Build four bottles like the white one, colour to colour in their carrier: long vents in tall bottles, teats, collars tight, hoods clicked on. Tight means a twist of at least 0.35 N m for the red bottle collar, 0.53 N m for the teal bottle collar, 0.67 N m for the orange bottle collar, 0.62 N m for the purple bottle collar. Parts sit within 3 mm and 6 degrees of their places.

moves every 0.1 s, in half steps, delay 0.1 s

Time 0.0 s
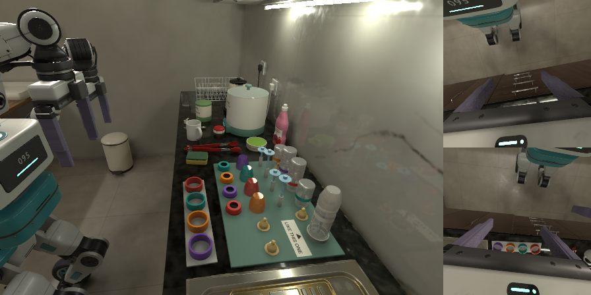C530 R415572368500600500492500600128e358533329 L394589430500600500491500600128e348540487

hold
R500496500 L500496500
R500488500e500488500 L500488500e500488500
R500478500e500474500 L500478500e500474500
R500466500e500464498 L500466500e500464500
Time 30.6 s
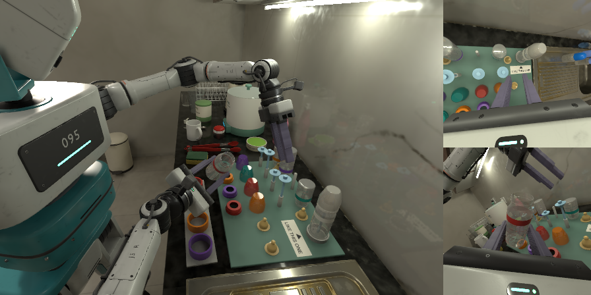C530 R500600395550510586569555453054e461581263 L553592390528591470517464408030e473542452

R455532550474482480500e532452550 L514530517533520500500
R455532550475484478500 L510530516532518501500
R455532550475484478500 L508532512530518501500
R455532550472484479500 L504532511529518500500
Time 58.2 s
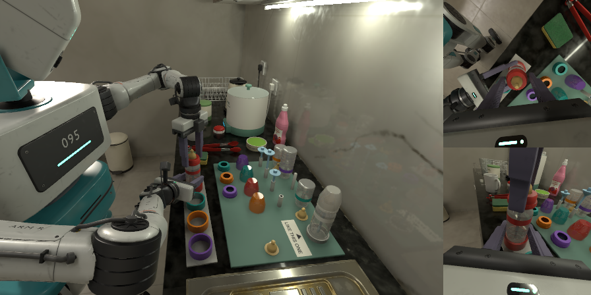C530 R478631419531537588594501466054e470569296 L477611417500600500552500585066e441553482

L500498500500412500500
L500500500500408500500
L500500500500408500500
L500500500500408500500
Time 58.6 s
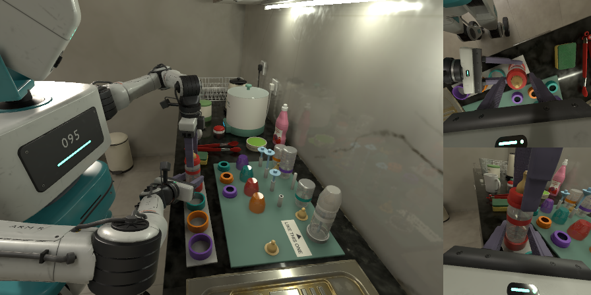C530 R478631419531537588594501466054e470569296 L477611417500600500490500600066e441554482

L500500500500408500500
L500500500500408500500
L502500501500408500500
L500500500500408500500
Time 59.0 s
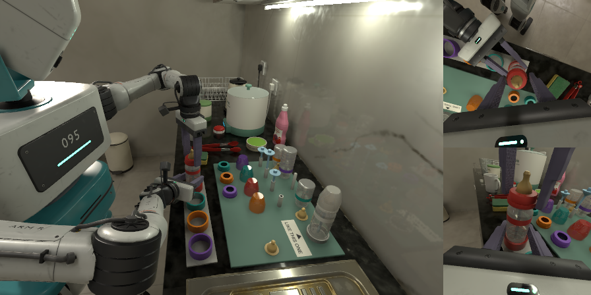C530 R478631419531537588594501466054e470569296 L477611417500600500428500570066e441554482

L500500500500408500500
L500502500500408500500
L500502500500408500500
L500500500500408500500
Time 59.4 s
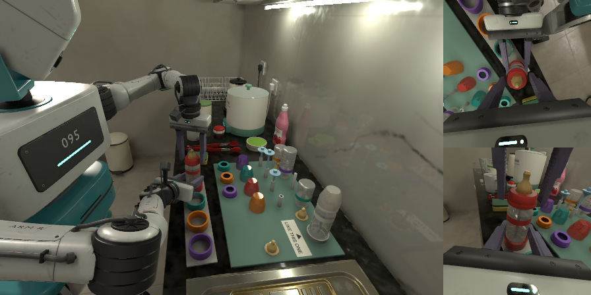C530 R478631419531537588594501466054e470569296 L477611417500600500400500507066e441554482

L500500500500408500500
L500500500500408500500
L502500501501408498500
L502500501501408498500
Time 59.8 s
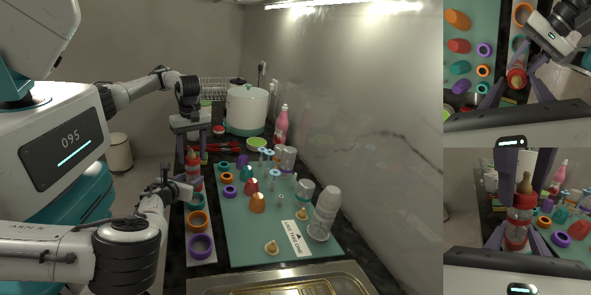C530 R478631419531537588594501466054e470569296 L477611417500600500419500441066e441555482

L500500500500408500500
L500500500500408500500
L500500500500408500500
L500500500500408500500
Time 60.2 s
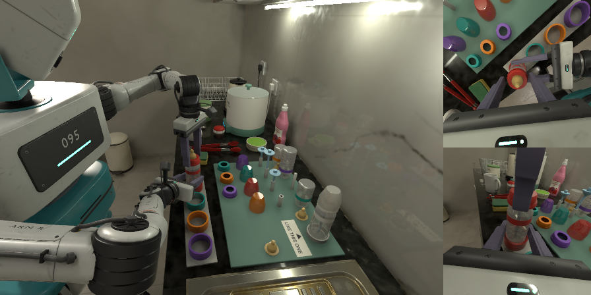C530 R478631419531537588594501466054e470569296 L477611417500600500476500403066e442555482

L500500500500408500500
L500500500500408500500
L500500500500408500500
L500500500500408500500
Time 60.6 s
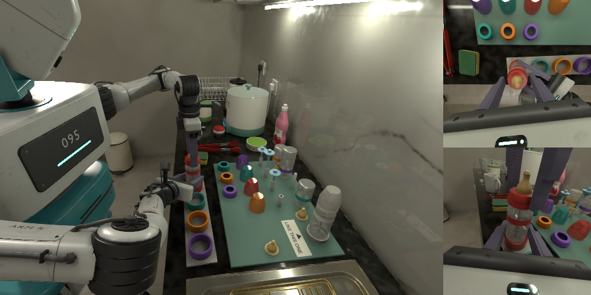C530 R478631419531537588594501466054e470569296 L477611417500600500545500410066e442555482

L500500500500408500500
L500502500500408500500
L500502500500408500500
L502500501500412500480
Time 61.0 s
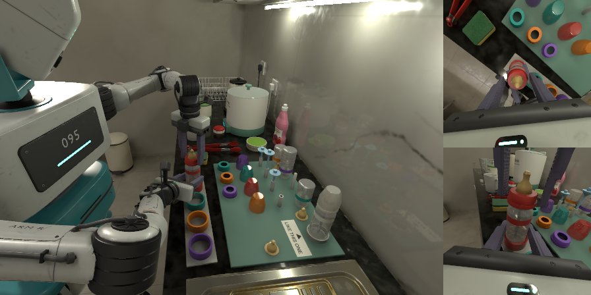C530 R478631419531537588594501466054e470569296 L477611417500600500592500460066e442556482

L502500501500440500500
L500500500500476500500
hold
hold
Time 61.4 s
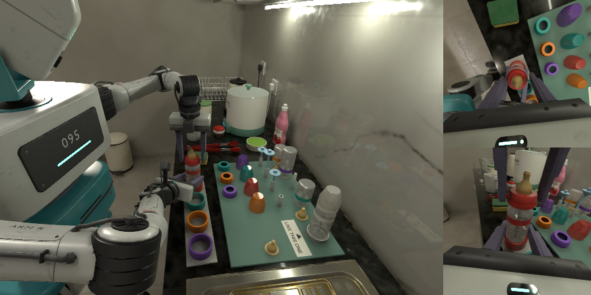C530 R478631419531537588594501466054e470569296 L477611417500600500600500495062e442556482

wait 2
L500502500
L500504500
hold
L500504500500502500500
L500504500500532500500
L500504500500568500500
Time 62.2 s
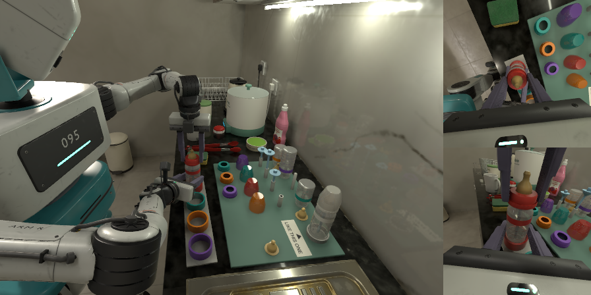C530 R478631419531537588594501466054e470569297 L477611417500600500599500486055e442556482

L499504502500588500500
L499504502500592500500
L499504502500592500500
L500504500500592500500
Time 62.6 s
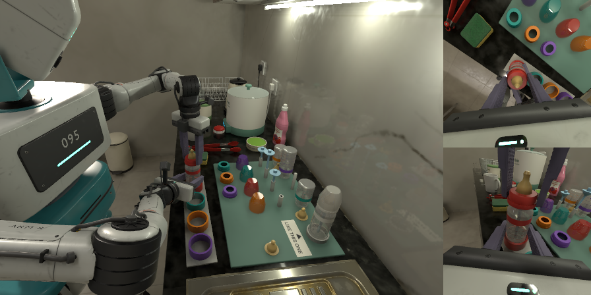C530 R478631419531537588594501466054e470569297 L477611417500600500569500428055e442556482

L499504502500592500500
L499504502500594500500
L499504502500594500500
L499502502502592501500
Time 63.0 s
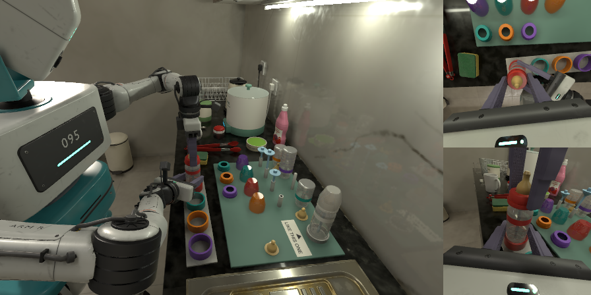C530 R478631419531537587594500466054e470569297 L477611416500600500507500400055e442557482

L499502502502592501500
L499504502500592500500
L499504502500592500500
L499504502502592501500
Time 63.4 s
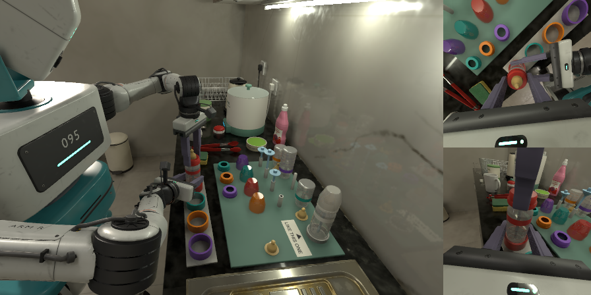C530 R478631419531537587594500466054e470569297 L477611416500600499441500419055e442558482

L499504502502592501500
L499504502500592500500
L499504502500592500500
L501504503502592501500
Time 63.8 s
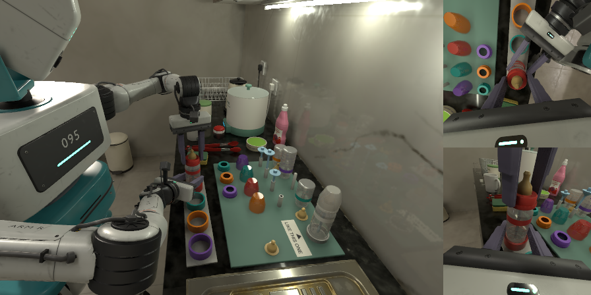C530 R478631419531537587594500466054e470569297 L477611416500600499403500475055e442559482

L501502503502592501500
L501504503500590500500
L501502503500590500500
L501504503501592498500
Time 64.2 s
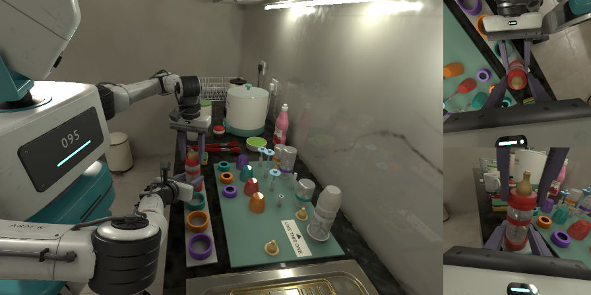C530 R478631419531537587594501466054e470568297 L477611416500600499409500542055e442560482

L501504503501592498500
L501502503500590500500
L501502503500590500500
L502504501501582498500
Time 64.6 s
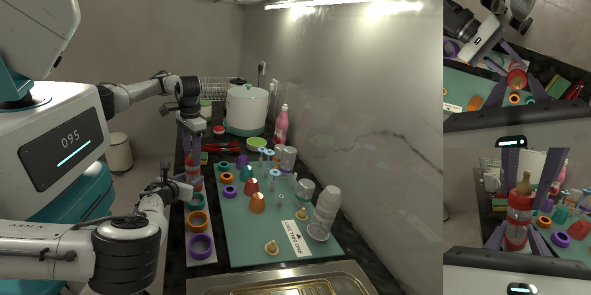C530 R478631419531538587594501466054e470568297 L477611417500600499457500590055e442560482

L500504500501568498500
L502504501500552500500
L502504501500536500500
L499504502500524500500
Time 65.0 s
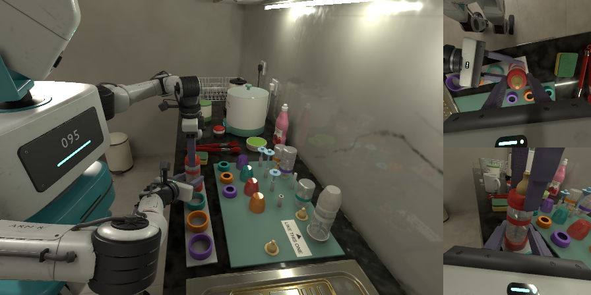C530 R478631419532537587594501465054e470569297 L477612416500600500495500600054e442561481

hold
L499502502
hold
hold
L499498502502518501500
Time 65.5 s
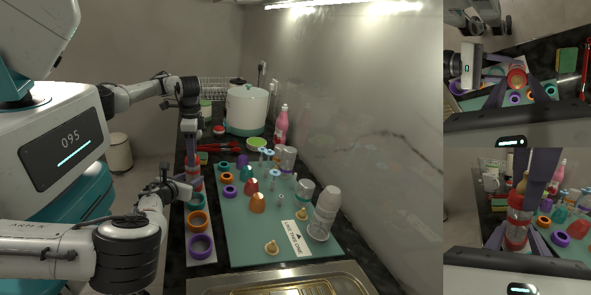C530 R478631419532537587594501465054e470569297 L477612416500600499499501600054e442561482

L499498502502530501500
L497498501502524501500
hold
hold
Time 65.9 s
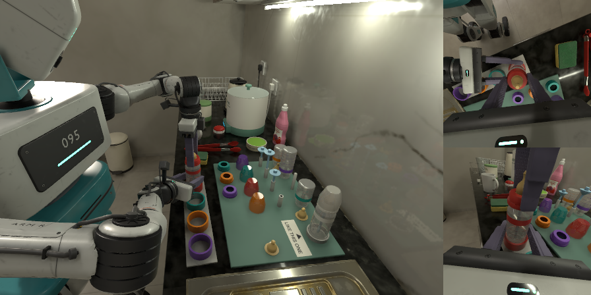C530 R478631419534537586593500463054e470569298 L477612417500600500510500600054e442561481

L497498501502504501500
L497498501500500500510
hold
hold
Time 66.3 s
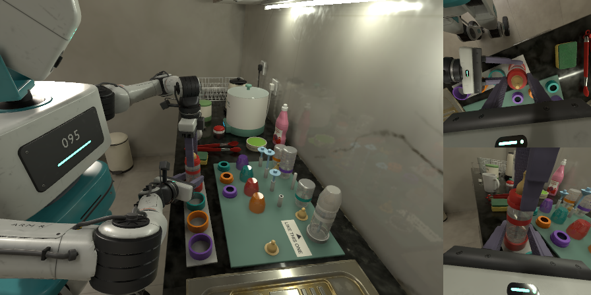C530 R478631420532537587594500465054e470568297 L477612417500600499508501600058e442561482

L500498500
L503496499
L500484500
L500470500500498500500
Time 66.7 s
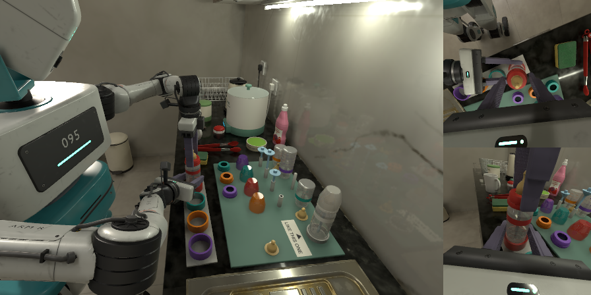C530 R478631420531537588594501466054e470569297 L477610417500600500510500600064e443560481

L503454499500486500500
L509446500502476501500
L529470498502468501500
L552504497500466500503
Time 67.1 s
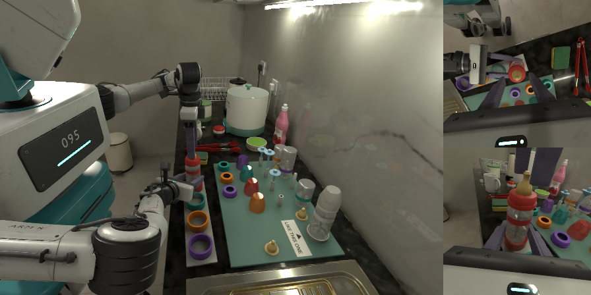C530 R478631420531537588594501466054e470569297 L480601416500600500494500600064e447559479

L565526496500466500500
L569532494500464500500
L570532494500464500500
L570532494501464498500
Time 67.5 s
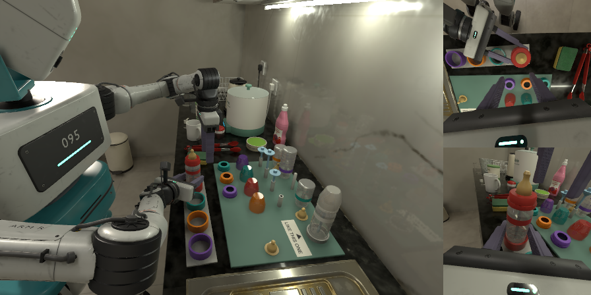C530 R478631420531537588594501466054e470569297 L494607415499600500467500594067e454562474

L570534494501464498500e527508479
L570534494499466497500
L571532497499466497500
L570532496501464498500
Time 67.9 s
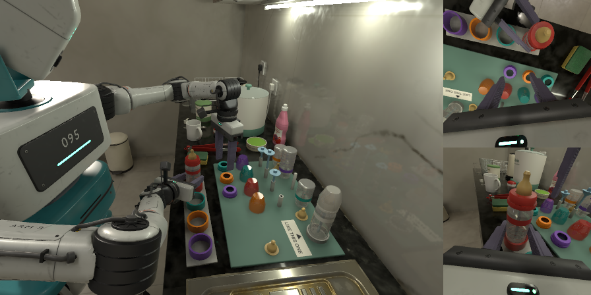C530 R478631419531537588594501466054e470569297 L510614414499600500443500582067e461564468

L570532494501464498500
L570532494501466498500
L568532495501466498500
L563530496499468497500
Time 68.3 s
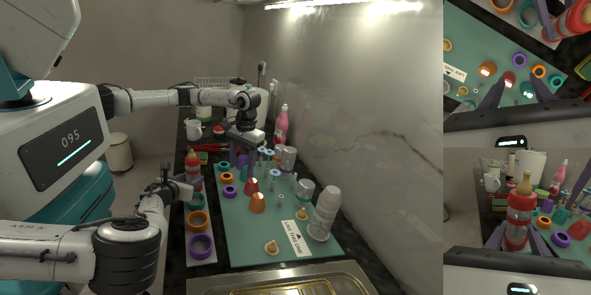C530 R478631419531537588594501466054e470569297 L525621413499600500423499564067e468566460

L548522495499476497500
L529514498501486498500
L515506500501494498500
hold
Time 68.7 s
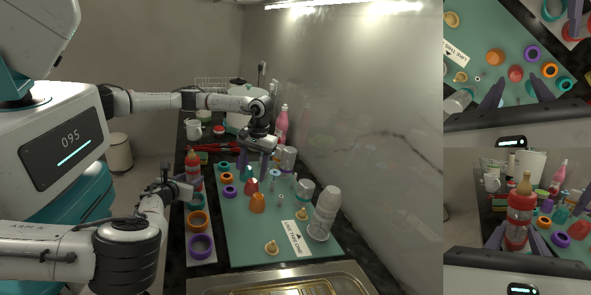C530 R478631419531537588594501466054e470569297 L532624412499600500416499554067e472567455

hold
hold
L501510498
L503522497
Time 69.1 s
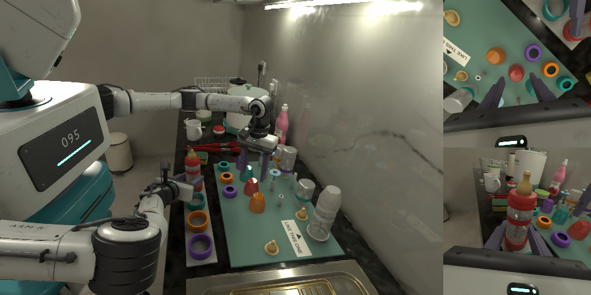C530 R478631419531537588594501466054e470569297 L532625412500600500416500554067e472568455

L503534497
L502544496
L501546498
L501544498
